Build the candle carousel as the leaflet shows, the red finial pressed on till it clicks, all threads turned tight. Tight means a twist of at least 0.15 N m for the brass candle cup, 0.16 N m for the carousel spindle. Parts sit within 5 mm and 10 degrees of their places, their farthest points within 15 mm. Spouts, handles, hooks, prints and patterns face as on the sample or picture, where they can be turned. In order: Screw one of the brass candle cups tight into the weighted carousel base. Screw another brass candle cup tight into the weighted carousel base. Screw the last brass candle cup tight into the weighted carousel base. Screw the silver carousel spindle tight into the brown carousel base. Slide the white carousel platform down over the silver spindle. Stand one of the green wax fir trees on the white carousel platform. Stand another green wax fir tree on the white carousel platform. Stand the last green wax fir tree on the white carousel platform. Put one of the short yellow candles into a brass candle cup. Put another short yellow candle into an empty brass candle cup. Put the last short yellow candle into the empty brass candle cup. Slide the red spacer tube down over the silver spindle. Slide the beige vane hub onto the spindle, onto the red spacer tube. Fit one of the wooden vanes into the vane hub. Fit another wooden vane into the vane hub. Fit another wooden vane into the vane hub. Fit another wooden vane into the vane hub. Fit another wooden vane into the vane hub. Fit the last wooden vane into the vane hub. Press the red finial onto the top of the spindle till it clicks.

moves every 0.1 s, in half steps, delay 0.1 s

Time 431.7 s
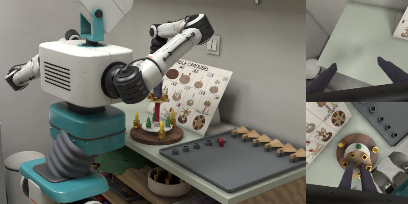C516 R506615658500600500469500405026e538537590 L429619734524587544588500452128e354604685

hold
R500498500
R500486500
R502472500
R506456500
R516450497500496500500e495480488
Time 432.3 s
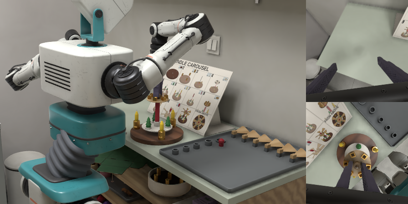C516 R507612658500600500469500405028e538536590 L429619734524587544588500452128e354604685

R550472491500484500500e515494477
R581502485500474500500e534516470
R595522482500472502500e542528467
R595528482500472500500
R595530482500472500500
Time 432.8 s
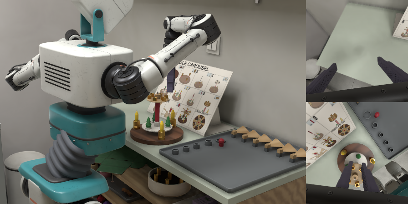C516 R522608655499600500485500401028e544537583 L429619734524587544588500452128e354605685

R595532482500470500500
R595532482500470500500
R595530482500472500500
R595530484500472500500e517524485
R595530482500470500500
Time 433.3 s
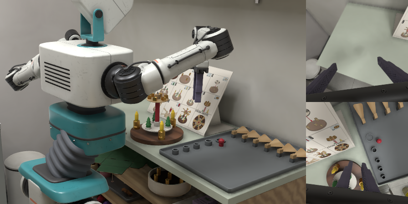C516 R552617650497600500515501401028e554549574 L429619734524587544588500452128e354604685

R595530482500470500500
R595530482500470500500
R595530482500470500500
R593532484500472498500
R591536484500472498500
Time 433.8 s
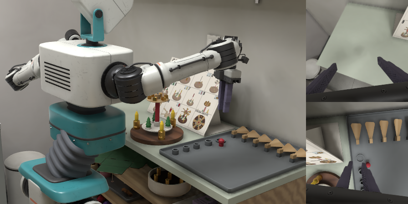C516 R576625645496600499540501408028e556556574 L429619734524587544588500452128e354604685

R585544485500472500500
R564560490500480500500
R538570496500488498500
R518558499
R506538502e498512504
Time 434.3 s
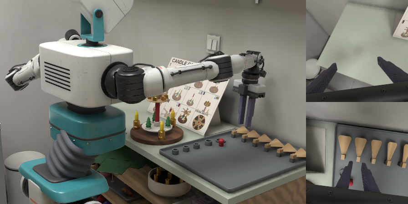C516 R595641641495600498558501419028e555570581 L429619734524587544588500452128e354604685

R500518502
hold
hold
R500506500
R500514500
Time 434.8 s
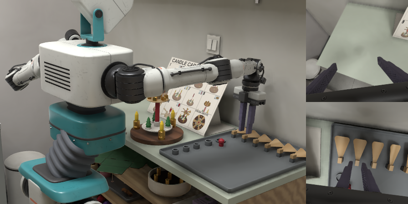C516 R596644642496600498558501419028e555570581 L429619734524587544588500452128e354604685

R500522500
R500526500
R498522500
R500516500
R500508500
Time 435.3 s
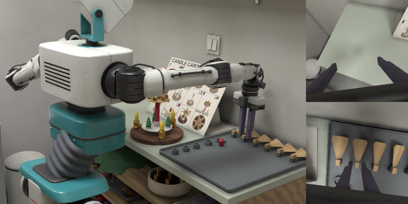C516 R596650642496600498558501419028e555573582 L429619734524587544588500452128e354604685

hold
R500500500500500498472
R500500500
hold
hold
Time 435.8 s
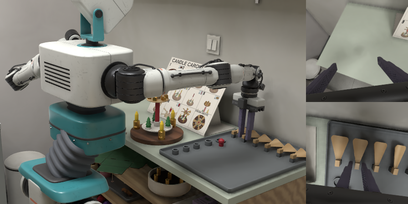C516 R596651642497600498558500419028e555573581 L429619734524587544588500452128e354604685

hold
hold
hold
hold
R500486500
R500472500
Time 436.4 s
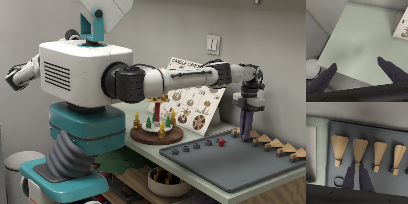C516 R596650642497600498558500419012e555573581 L429619734524587544588500452128e354604685

R500460500
R498450500
R492436502
R480428503500502500500
R456428509500506500500e501448482
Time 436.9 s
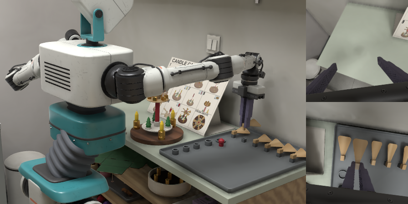C516 R594637642497600499558500419012e556567580 L429619734524587544588500452128e354604685

R435434514500510500500
R419446519500514500500
R411458519500514502500
R407464520500514502500
R407464522500514500500
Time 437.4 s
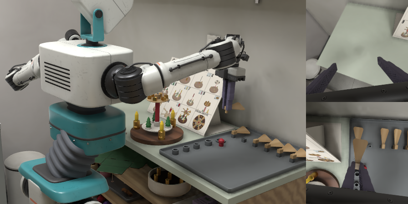C516 R571620647498600499547500412012e555554574 L429619734524587544588500452128e354604685

R407462522500514500500e484464507
R405462522500514500500
R407462522500514500500
R407464522500514500500
R407464522500514500500
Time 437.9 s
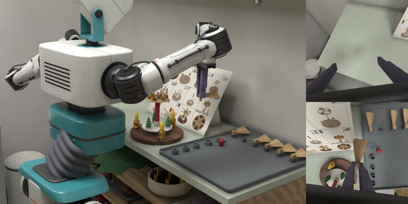C516 R548611652500600499536500407012e551546577 L429619734524587544588500452128e354604685

R407462522500514500500e468466526
R409462521502514500500e464462526
R409468519502514500500
R417486517500512500500
R433506516500510500500
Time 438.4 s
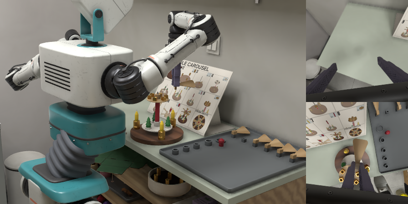C516 R520601658501600500522500403012e541537587 L428619734524587544588500452128e354604685

R463522510
R488526503
R500518500
hold
hold
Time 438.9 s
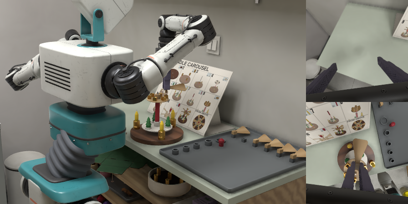C516 R515606660501600500520500402012e540538589 L429619734524587544588500452128e354604685

hold
R500508500
R500514502
R500516502
R500512500
R500508500498500504500
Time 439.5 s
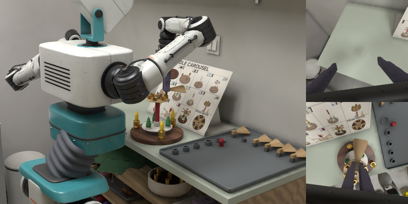C516 R515609660501600500520500402012e540539589 L429619734524587544588500452128e354604685

R502506500498500506500
R502506500498500508500
R502508500498500508500
R500512500
R500518500498500502500
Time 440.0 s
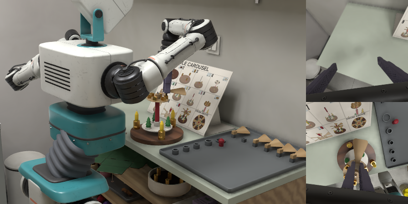C516 R516609660495600499520500402012e542541589 L429619734524587544588500452128e354604685

R498522500
R498524500
hold
R500514498
hold
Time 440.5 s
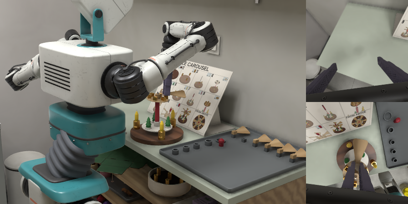C516 R515612660494600498520500402012e542543590 L428619734524587544588500452128e354604685

hold
R500508500
R500506500500500500510
R500504498500500500507e498494498
hold
hold
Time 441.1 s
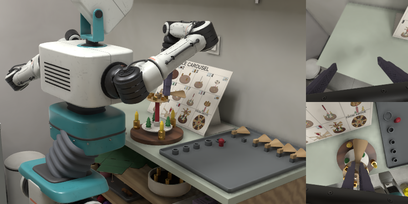C516 R515612660494600499520500402012e542542589 L428619734524587544588500452128e354605685

hold
hold
R498498500
R500488500
R500474500
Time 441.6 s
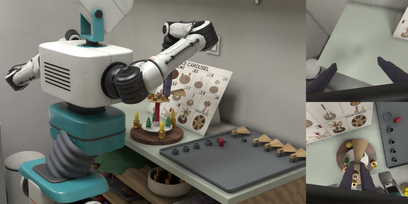C516 R515612660494600498520500402019e542542589 L429619734524587544588500452128e354604685

R500460500
R504452500
R526448492500496500500
R549454483500492500507
R571486476500490500500e522498469
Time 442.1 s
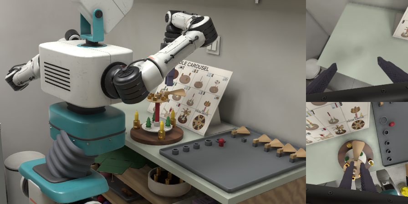C516 R521599658494600499523500403019e542538586 L428619734524587544588500452128e354604685

R583520473500490498500
R586538471500488498500
R586542469500488500500
R586542469500488500500
R586542471500488498500e524524470
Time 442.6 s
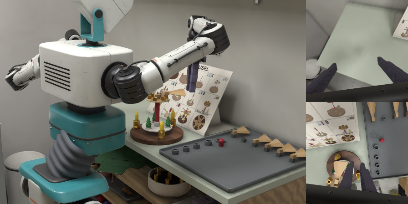C516 R544608650494600498534500406025e552545576 L429619734524587544588500452128e354604685

R586540471500490498500e520520473
R586540471500490498500
R586542471500488498500
R586542471500488498500
R586540471500488498500
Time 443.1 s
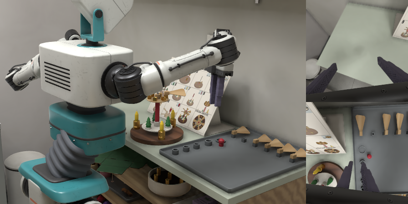C516 R566618643495600498543500410026e556551570 L429619734524587544588500452128e354604685

R586540471500488498500
R586540471500488500500e506522496
R585542473502488500500
R585542473502488498500
R583542473500490498500
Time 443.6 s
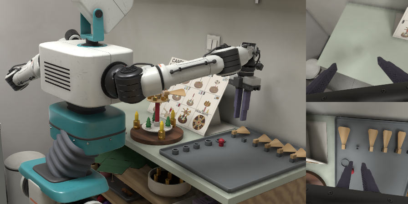C516 R593631633495600498554501416026e559561569 L429619734524587544588500452128e354604685

R569550478500492498500
R549558483500492498500
R528550492
R510534499
R502516500
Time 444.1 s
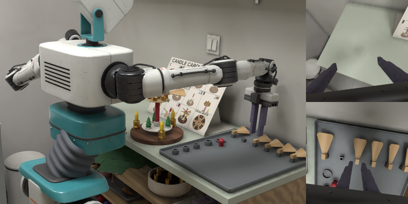C516 R604643630495600498559501419026e558569574 L429619734524587544588500452128e354604685

hold
hold
hold
R498514502
R498528502502500498500
R498532500
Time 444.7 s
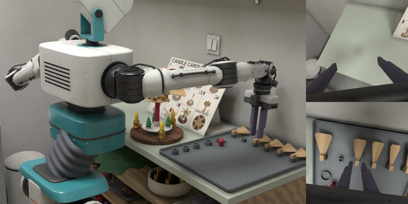C516 R604647630496600498559500419026e559572573 L428619734524587544588500452128e354604685

R500524500
R500514500
hold
hold
R500500500500500500474
hold
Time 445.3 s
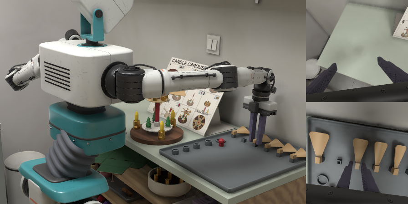C516 R604651630497600498559501419026e559574573 L429619734524587544588500452128e354604685

hold
hold
hold
hold
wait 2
R500486500
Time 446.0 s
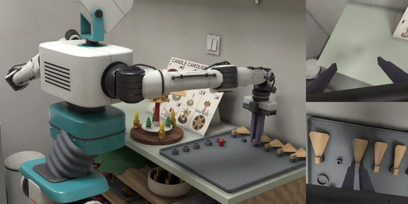C516 R604651630497600498559500419012e559574573 L429619734524587544588500452128e354604685

R500470500
R500458500e500474500
R500452500e498468498
R496436502
R488422503500496500500
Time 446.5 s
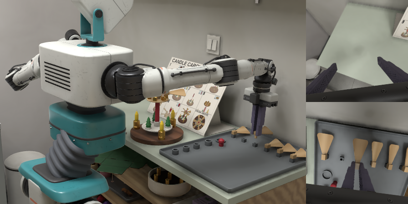C516 R604639630497600499559501419012e559567572 L429619734524587544588500452128e354604685

R476412507500490500500
R465410512500484500500
R447420517498474500500
R429434522500466500500e493456490
R418452529500462500500
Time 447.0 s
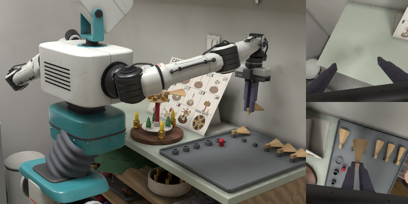C516 R594618633498600498571500430012e558557570 L429619734524587544588500452128e354604685

R410466529500460502500
R406474532500456502500
R406476532500456502500
R404478534500456502500e487478515
R404478534502456500500
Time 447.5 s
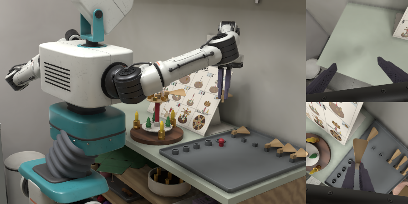C516 R568609642499600498593500464012e556550569 L429619734524587544588500452128e354604685

R406478532502456500500
R406478532500456502500
R406478534500456502500
R406478534502456500500e474482538
R406478532502456500500e470480538
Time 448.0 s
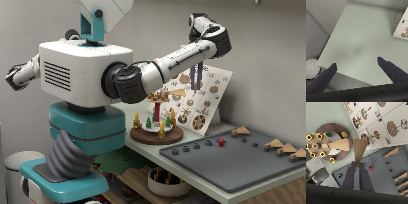C516 R542603651500600498600500506012e551545577 L429619734524587544588500452128e354604685

R406476532500456502500e466484542
R406478532500456502500
R404478532502456502500
R404480534502456500500
R410490531502458500500
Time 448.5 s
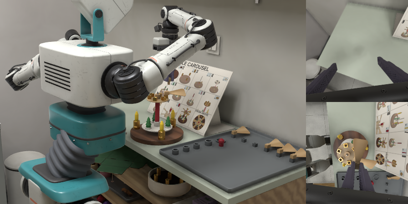C516 R515596660500600500588500548012e542541589 L429619734524587544588500452128e354604685

R427522524500466502500e470506536
R451552517500476502500
R477552509
R492538502
R500520500
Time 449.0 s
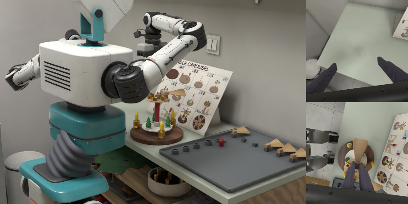C516 R500605665500600500575500567012e535544599 L429619734524587544588500452128e354604685

hold
hold
hold
R500506498500496500500
R500512498500492500500
R502514500
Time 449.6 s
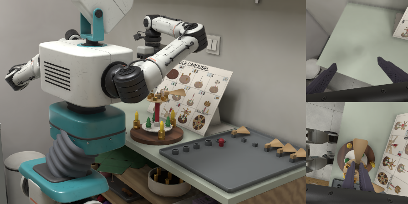C516 R501607665500600500574500567012e536546599 L429619734524587544588500452128e354604685

R502512500
R500508500498500496500
R500506502494500494500
R498506502494500494500
R498510500496500496500
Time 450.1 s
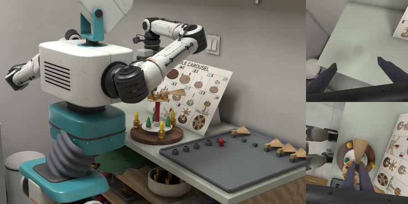C516 R501609665502600498572500569012e534547600 L428619734524587544588500452128e354604685

R500514500498500496500
R500520500498500498500
R502524500
R502524500
hold
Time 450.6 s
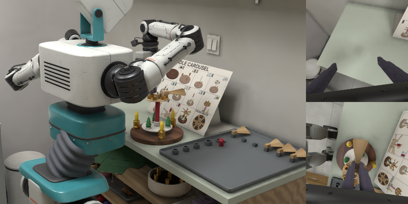C516 R501612665505600495572500569012e533548602 L428619734524586544588500452128e354604685

R500516500
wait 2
R500510500
R500506500498500500510
R500504500498500500507
hold
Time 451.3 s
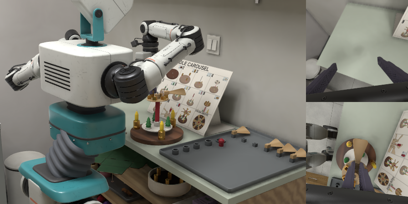C516 R501612665505600495572500569012e533548602 L429619734524587544588500452128e354604685

hold
R500500500
R500486500e498486494
R500472500
R500458498
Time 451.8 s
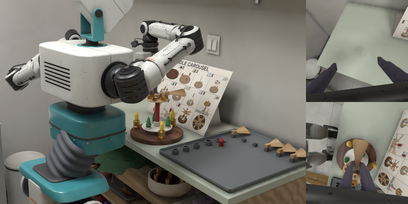C516 R501611665505600494572500569019e532546602 L429619734524587544588500452128e354604685

R506450498500502500500
R525444488500510500500
R549448477502520500507
R570480466502530502500e543488451
R584512457500534502500e553502445
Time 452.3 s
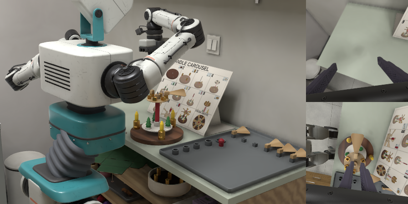C516 R508597661504600495579499561019e537541595 L428619734524587544588500452128e354604685

R590528457498536500500e553512445
R588532457500536500500e551516445
R586532457500536500500e547516443
R588532457500536500500e541518445
R588530459500534500500e535518446
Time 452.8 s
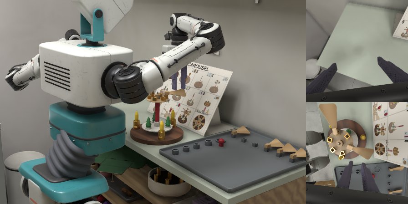C516 R533605649501600494595500530026e550545578 L429619734524587544588500452128e354604685

R588530457500534500500e531518448
R588530457500536500500e527518448
R588530459500536498500
R590530459500536498500
R588530457500536500500
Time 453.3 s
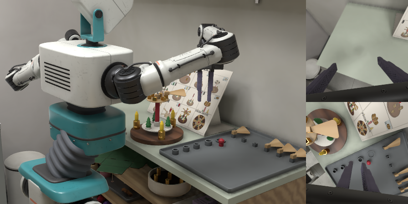C516 R555613638500600494600500499026e557549567 L429619734524587544588500452128e354605685

R588532457500536500500
R588532459500536498500e512518467
R588530459502534498500e508510469
R588530459502534498500
R588530459500536498500
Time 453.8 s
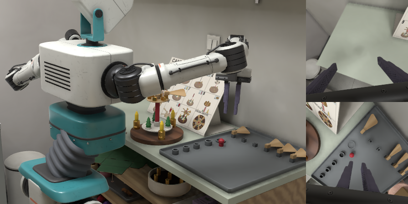C516 R579622626498600496594501465026e561555557 L429619734524587544588500452128e354604685

R588530459500536500500
R590530457500536500500
R590530457500536498500
R588530459500536498500
R584532461500534498500
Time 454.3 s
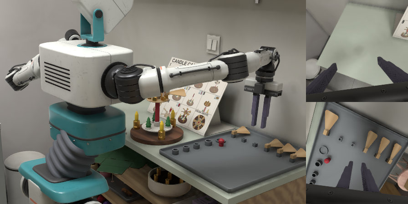C516 R604630614496600497576501435026e562562556 L429619734524587544588500452128e354605685

R572544468500528496500
R555552477500520496500
R531546488500512498500
R510536497
R502520502
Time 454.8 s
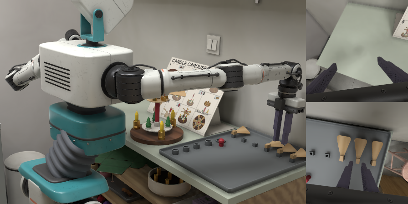C516 R621642606496600498558501419026e561571565 L429619734524587544588500452128e354604685

hold
hold
hold
R500514498
R500528498
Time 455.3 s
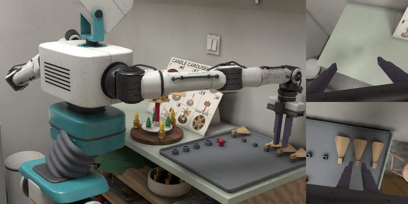C516 R621644606497600498558500419026e561573566 L429619734524587544588500452128e354604685

R498530500e502508498
R500524502e498502500
R500514500e498502500
hold
hold
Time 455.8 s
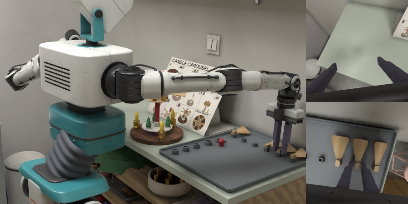C516 R621651606497600498558500419026e561575565 L429619734524587544588500452128e354605685

R500498500500500500474
hold
hold
hold
hold
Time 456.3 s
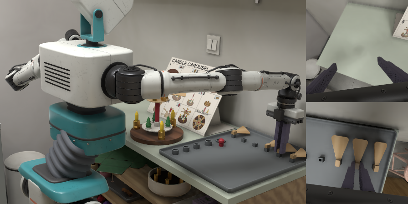C516 R621651606497600498558500419012e561575565 L429619734524587544588500452128e354604685

R500500500
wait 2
R500486500
R500472500
R500458500
R498452500500498500500
R492436502500492500500
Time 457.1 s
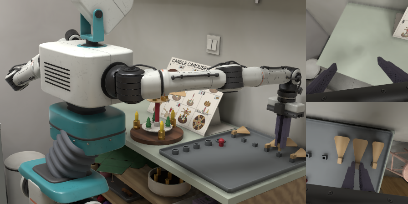C516 R621642606497600498559500419012e562570564 L429619734524587544588500452128e354604685

R482426505500484500500
R459432514500462500500
R435448524500440502500
R420462529500426502500e499466456
R414472531500420500500e500472464
